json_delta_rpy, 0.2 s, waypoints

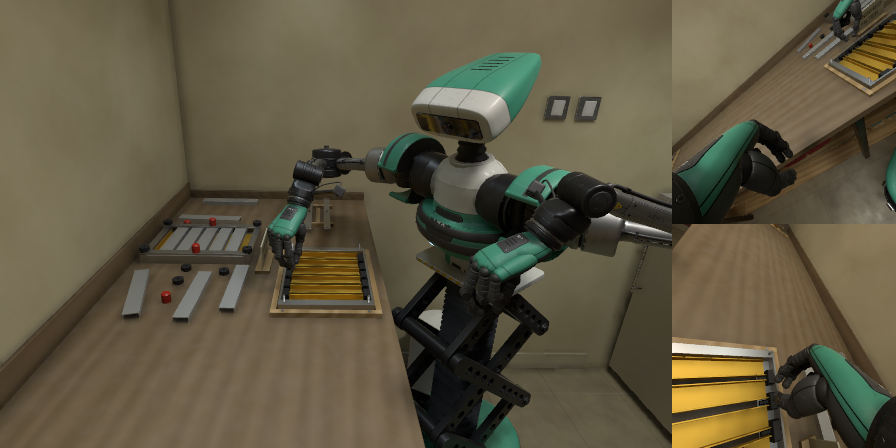R 444 -168 86, -4 3 -100, 89 46 -2, 10, tips 14 34 125, 24 59 126, 7 59 125, -10 40 66, -21 39 60. L 327 310 195, -1 0 -100, -88 48 1, 16, tips 15 -31 125, 23 -61 126, 7 -62 126, -10 -40 66, -21 -39 59. Base. Camera 850 684 573, -49 -79 -38, -86 52 3

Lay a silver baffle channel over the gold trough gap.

{"right": {"position": {"x": 90.1, "y": -60.2, "z": 0.0}, "rotation": {"roll": -0.9, "pitch": -1.7, "yaw": -41.7}, "thumb": {"thumb_x": 0.1, "thumb_y": -0.1, "thumb_z": 0.0}, "index": {"index_x": 0.0, "index_y": -0.1, "index_z": 0.0}, "middle": {"middle_x": 0.0, "middle_y": -0.1, "middle_z": 0.0}, "ring": {"ring_x": 0.0, "ring_y": 0.0, "ring_z": -0.1}, "little": {"little_x": 0.2, "little_y": -0.1, "little_z": 0.0}}, "left": {"position": {"x": 0.6, "y": -0.1, "z": 0.3}, "rotation": {"roll": 0.2, "pitch": 0.2, "yaw": -0.3}, "thumb": {"thumb_x": -0.1, "thumb_y": -0.2, "thumb_z": 0.2}, "index": {"index_x": -0.2, "index_y": 0.9, "index_z": -1.0}, "middle": {"middle_x": 0.0, "middle_y": 0.7, "middle_z": -1.0}, "ring": {"ring_x": 0.0, "ring_y": 0.1, "ring_z": 0.0}, "little": {"little_x": 0.6, "little_y": -0.1, "little_z": -1.6}}}
